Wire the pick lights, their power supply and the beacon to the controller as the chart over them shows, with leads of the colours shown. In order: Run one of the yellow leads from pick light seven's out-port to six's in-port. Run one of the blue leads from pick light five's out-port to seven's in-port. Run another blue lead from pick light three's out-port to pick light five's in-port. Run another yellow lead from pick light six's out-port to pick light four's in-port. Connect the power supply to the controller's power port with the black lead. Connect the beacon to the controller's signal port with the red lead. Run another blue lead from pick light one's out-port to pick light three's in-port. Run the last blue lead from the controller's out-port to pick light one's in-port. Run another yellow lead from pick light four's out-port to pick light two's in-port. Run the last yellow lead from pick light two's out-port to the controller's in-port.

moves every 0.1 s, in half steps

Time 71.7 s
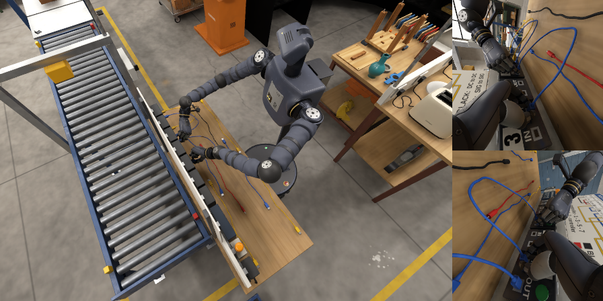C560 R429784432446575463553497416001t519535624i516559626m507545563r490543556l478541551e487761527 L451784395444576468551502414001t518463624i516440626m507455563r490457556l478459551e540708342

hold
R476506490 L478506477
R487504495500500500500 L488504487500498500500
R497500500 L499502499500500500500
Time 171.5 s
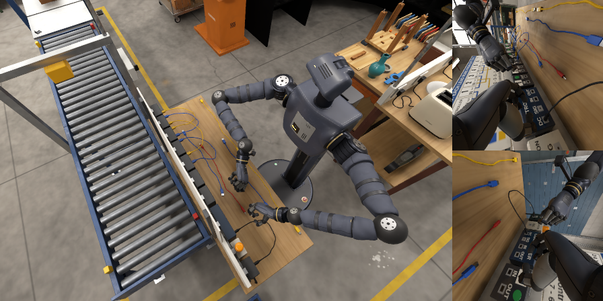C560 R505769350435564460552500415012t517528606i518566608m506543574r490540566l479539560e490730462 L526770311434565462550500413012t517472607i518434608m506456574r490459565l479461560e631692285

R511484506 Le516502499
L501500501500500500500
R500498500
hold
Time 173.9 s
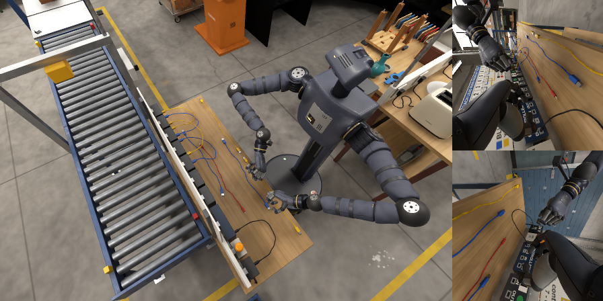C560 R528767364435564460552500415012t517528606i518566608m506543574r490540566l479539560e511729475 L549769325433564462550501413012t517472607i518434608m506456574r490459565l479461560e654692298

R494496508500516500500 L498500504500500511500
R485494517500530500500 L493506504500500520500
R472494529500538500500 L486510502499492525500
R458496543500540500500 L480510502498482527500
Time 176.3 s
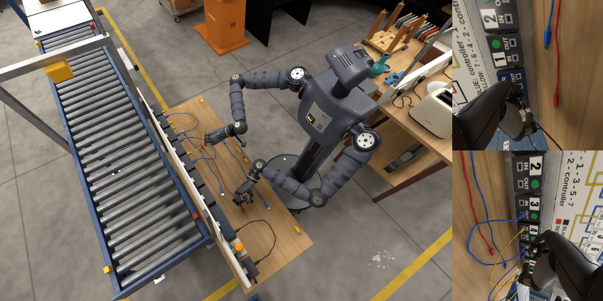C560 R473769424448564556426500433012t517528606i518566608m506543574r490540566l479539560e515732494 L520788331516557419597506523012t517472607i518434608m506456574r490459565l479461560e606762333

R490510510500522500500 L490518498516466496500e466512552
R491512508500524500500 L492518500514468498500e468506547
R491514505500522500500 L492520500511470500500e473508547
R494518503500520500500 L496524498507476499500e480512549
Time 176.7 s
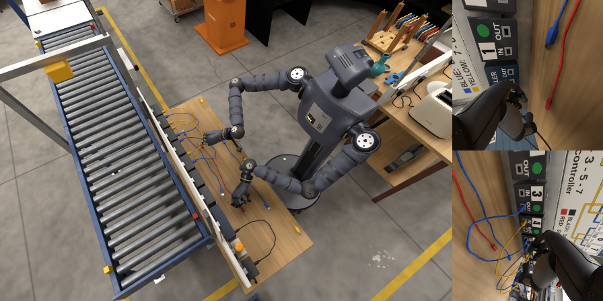C560 R471772426458565564416500446012t517528606i518566608m506543574r490540566l479539560e514734489 L519793331535564432589501546012t517472607i518434608m506456574r490459565l479461560e599764344

R496520501500512500500 L499526499503486500500e492514538
R499520501 L500524500e502514523
R501514501 L500514500
hold
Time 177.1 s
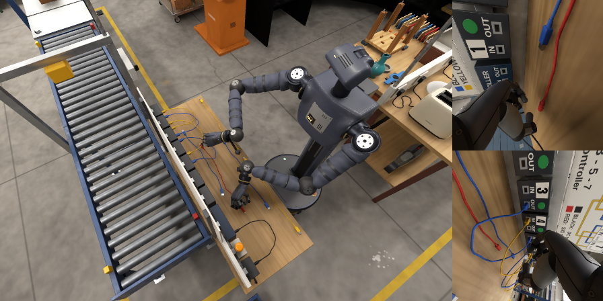C560 R471776427461564566414500449012t517528606i518566608m506543574r490540566l479539560e514736487 L519797331538564434587500550012t517472607i518434608m506456574r490459565l479461560e598767350

L500500500
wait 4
L501498499
hold
hold
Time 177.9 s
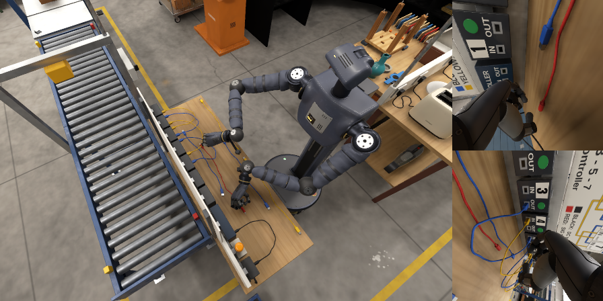C560 R471776426461564566414500449012t517528606i518566608m506543574r490540566l479539560e514736487 L519797331538564433587501549012t517472607i518434608m506456574r490459565l479461560e598767349

L500500500
hold
L500492500
L503478500
L513462502
L523450503
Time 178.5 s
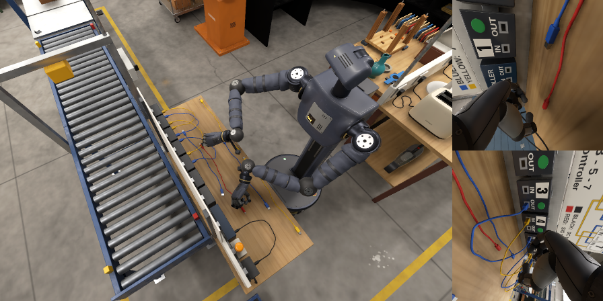C560 R471776427461564566414500449012t517528606i518566608m506543574r490540566l479539560e514736487 L520793331537564433587501549012t517472607i518434608m506456574r490459565l479461560e599767348

L534446504
L542446504
L547452505
L547458505
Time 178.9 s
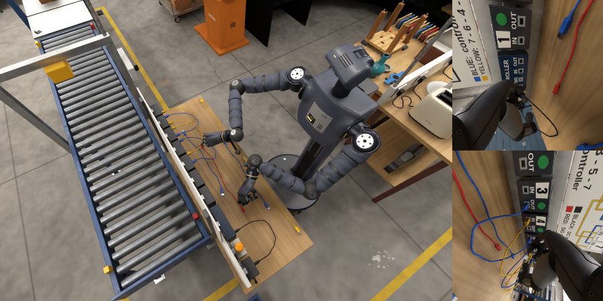C560 R471776427461564566414500449012t517528606i518566608m506543574r490540566l479539560e514736487 L529781332537565433587501549012t517472607i518434608m506456574r490459565l479461560e602767343

L542466504
L537470504e514512500
L528480504e512520516
Le507514516
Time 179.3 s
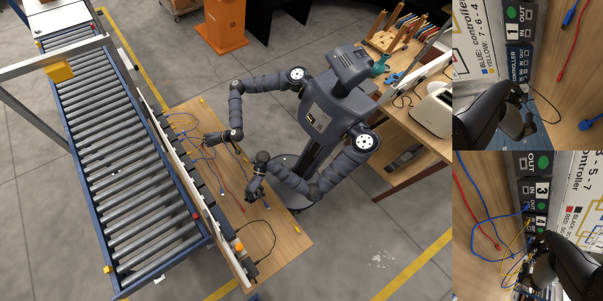C560 R471776426461564566414500449012t517528606i518566608m506543574r490540566l479539560e514736487 L537775333537565433587501549012t517472607i518434608m506456574r490459565l479461560e606770343

L503498500
hold
hold
hold
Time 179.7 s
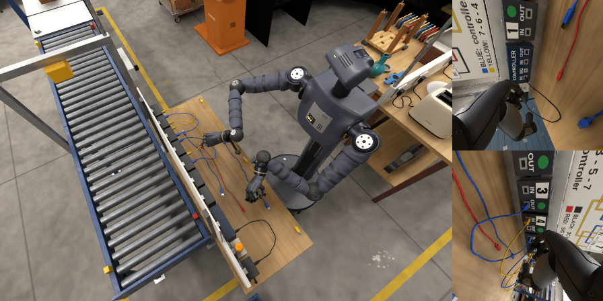C560 R471776427461564566414500449012t517528606i518566608m506543574r490540566l479539560e514736487 L537775333537564433587501549012t517472607i518434608m506456574r490459565l479461560e606771344

L500496500499498501500
L500492497496498501500
L502488493491496503500e500502503
L503484489489494505500e501504504
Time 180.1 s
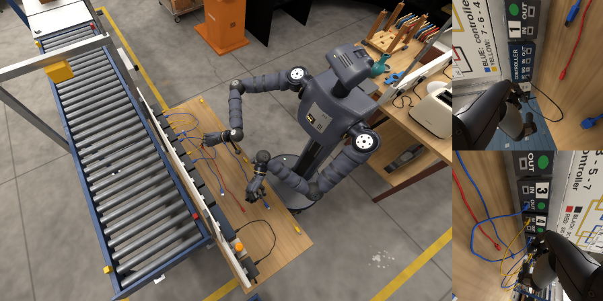C560 R471776427461564566414500449012t517528606i518566608m506543574r490540566l479539560e514736487 L537773332538562432586503551012t517472607i518434608m506456574r490459565l479461560e606770344

L505480487486492508500e501504504
L506472486483492511500e500502503
L509466486478490512500e501502504
L510462485476488512500e500502506
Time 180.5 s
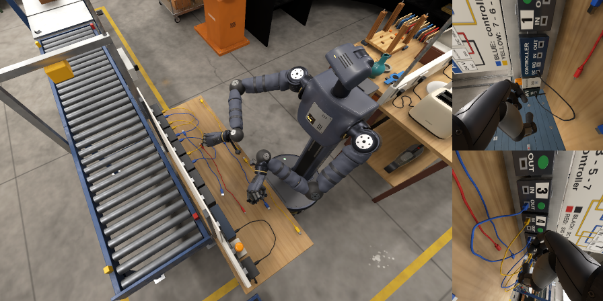C560 R471776426461564566414500449012t517528606i518566608m506543574r490540566l479539560e514736487 L538767329538556427582517555012t517472607i518434608m506456574r490459565l479461560e606771345

L513458485473486515500e500504506
L513462479471486525500e510510504
L505484470475494540500e531522501
L495510463483506549500e551532498
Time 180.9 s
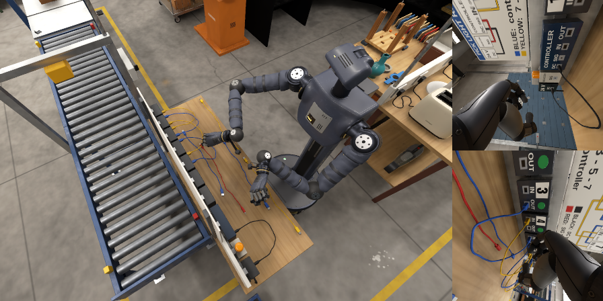C560 R471776427461565566414500449012t517528606i518566608m506543574r490540566l479539560e514736487 L540760324534549420571543556012t517472607i518434608m506456574r490459565l479461560e609774346

L490530463493516551500e562534496
L487538469499522554500e568532496
L486538474503526555500e574532496
L491536481507528554500e578528498
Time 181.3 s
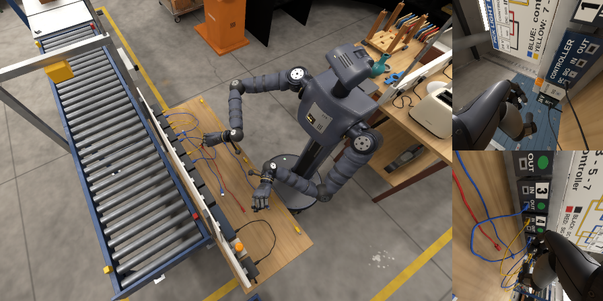C560 R471776426461564566414500449012t517528606i518566608m506543574r490540566l479539560e514736487 L536767317501555416555570546012t517472607i518434608m506456574r490459565l479461560e623781345

L495538489510532554500e581524498
L499536496513536554500e585520499
R501500499 L504532502516538551500e588516499
L511512500510542546500e589508495
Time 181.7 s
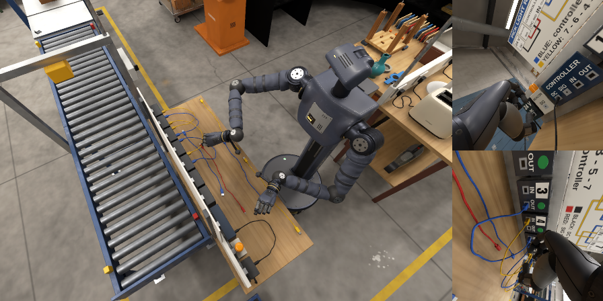C560 R471776426461564566414500449012t517528606i518566608m506543574r490540566l479539560e514736487 L534775316458554427536584542012t517472607i518434608m506456574r490459565l479461560e641785345

L517478492492544535500e588498485
L523446484473542523500e581488475
L527434485460540510500e576480472
L528440498456540500500e573476472
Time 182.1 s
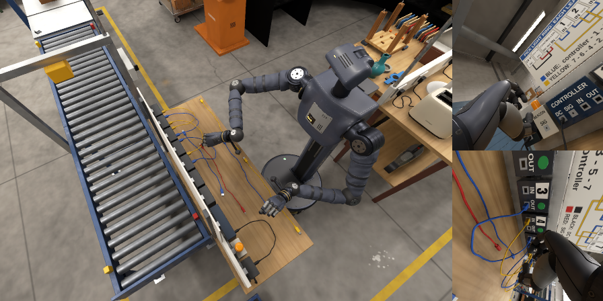C560 R471776426461564566414500449012t517528606i518566608m506543574r490540566l479539560e514736487 L537765314429534439530594517012t517472607i518434608m506456574r490459565l479461560e659783341

L529454511454542492500e570472472
L529472519455540482500e567468472
L531490523458538476500e560464473
L533504523460536469500e557462473
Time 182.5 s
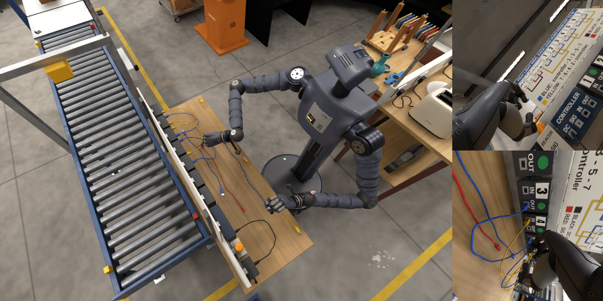C560 R471776426461564566414500449012t517528606i518566608m506543574r490540566l479539560e514736487 L544758318416525453540588475012t517472607i518434608m506456574r490459565l479461560e674776335

L536518518463532464500e553460474
L539528512466526458500e547460474
L541536505469520455500e542458474
L544536500470518457500e536458477
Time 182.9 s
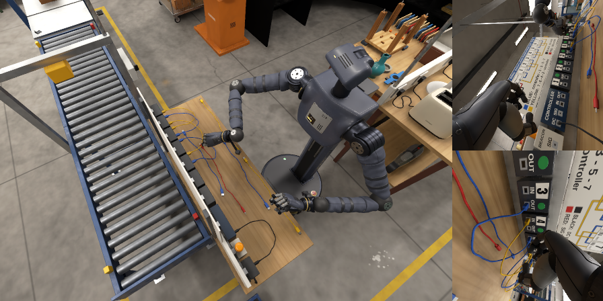C560 R471776426461564566414500449012t517528606i518566608m506543574r490540566l479539560e514736487 L551763321416537461554566448012t517472607i518434608m506456574r490459565l479461560e684768330

L545536493471512458500e533458480
L546536484474508458500e529462481
L546532479476504460500
L544526477478500463500
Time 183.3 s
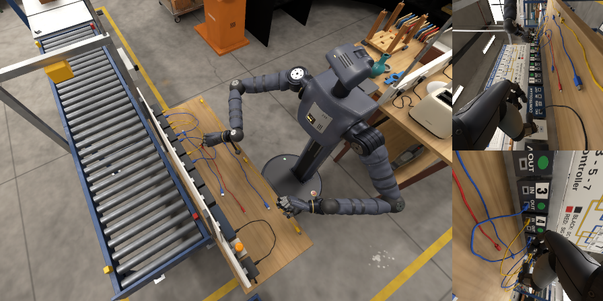C560 R471776426461564566414500449012t517528606i518566608m506543574r490540566l479539560e514736487 L561772319427554458565535432012t517472607i518434608m506456574r490459565l479461560e690760326

L542520477481498468500
L536516477484496474500
L530510480486496477500e509482492
L526508481489498483500e506486494
